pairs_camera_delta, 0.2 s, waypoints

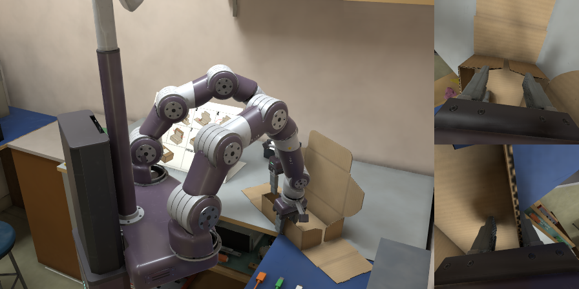R 223 267 1410, -6 79 62, -90 23 -38, 41. L 229 149 1496, 2 90 44, 90 -21 38, 62. Camera 874, -1 -90 -44

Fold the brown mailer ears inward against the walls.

R: position x=+0 y=+8 z=+4 rotation rx=-0.4 ry=-0.5 rz=+1.0 grip=-1 | L: position x=-4 y=+7 z=+2 rotation rx=-0.4 ry=-0.5 rz=+0.9 grip=+1
